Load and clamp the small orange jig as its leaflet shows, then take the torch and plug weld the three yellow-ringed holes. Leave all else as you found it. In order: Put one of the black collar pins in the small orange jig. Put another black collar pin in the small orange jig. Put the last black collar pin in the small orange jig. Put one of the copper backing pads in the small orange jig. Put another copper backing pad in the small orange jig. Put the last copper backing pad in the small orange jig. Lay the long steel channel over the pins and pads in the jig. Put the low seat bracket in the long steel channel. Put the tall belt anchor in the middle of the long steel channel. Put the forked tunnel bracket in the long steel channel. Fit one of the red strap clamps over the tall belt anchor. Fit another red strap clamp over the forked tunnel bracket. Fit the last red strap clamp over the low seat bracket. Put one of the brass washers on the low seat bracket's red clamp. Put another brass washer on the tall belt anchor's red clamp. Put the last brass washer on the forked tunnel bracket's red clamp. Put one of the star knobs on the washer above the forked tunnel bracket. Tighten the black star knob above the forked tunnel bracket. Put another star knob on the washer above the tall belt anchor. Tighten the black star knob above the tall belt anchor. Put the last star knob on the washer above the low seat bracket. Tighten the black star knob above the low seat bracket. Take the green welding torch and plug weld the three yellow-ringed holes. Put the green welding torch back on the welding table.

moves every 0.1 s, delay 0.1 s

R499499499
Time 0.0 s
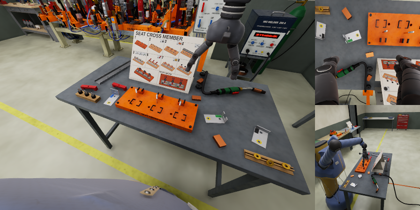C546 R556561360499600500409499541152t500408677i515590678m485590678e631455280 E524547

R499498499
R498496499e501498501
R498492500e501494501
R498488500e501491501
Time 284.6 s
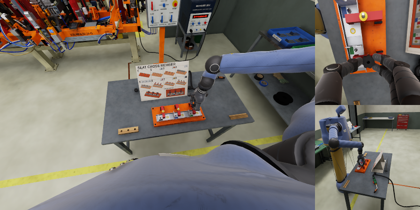C558 R571685364500600500502500600024t500476676i515523678m485524678e665559334 E492558

Rt500511496i500491497m500492498
R499499499500498500500t500503499i500497499m500497499
R499499499500495500500t500499500i500501500m500501500
R499498499500489500500t500498500i500502500m500502500
R500499499501481500500t500497500i500503500m500503500
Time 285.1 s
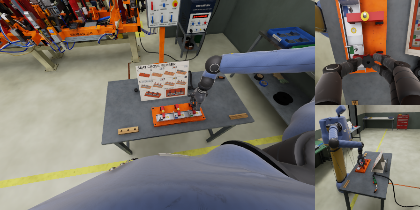C558 R571685364500600500497500600027t500474676i515524678m485525678e665559334 E492558

R500499499501467500500t500497500i500503500m500504500e501498498
R500499499500456500500m500503500
R500498500500451500500i500502500e500495500
R500498500500450500500t500499500i500502500
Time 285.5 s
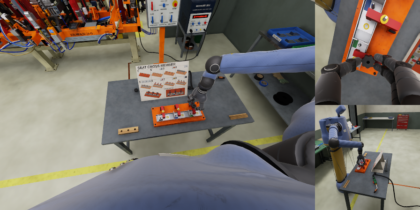C558 R571685364500600500448500586034t500471676i515527678m485528678e665558334 E492558

R500498501501450500500t500498500
R500499500501450500500m500501500e501496499
R500499500500451500500i500501500
R498498500500451500500
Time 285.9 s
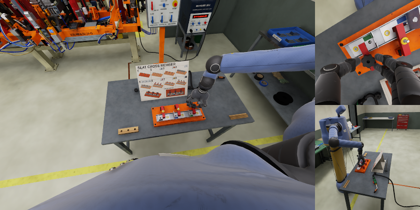C558 R571685365499600500404499529037t500470676i515529678m485529678e665556335 E492558

R498498500501450500500
R499498500501450500500e499497500
R499498500500450500500
R498498500500450500500e499494502
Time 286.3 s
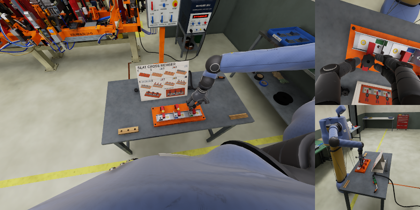C558 R571685366500600500409500459037t500469676i515529678m485529678e664555335 E492558

R497499500501450500500
R497499499501450500500
R498498499500451500500e499497501
R498498499500451500500
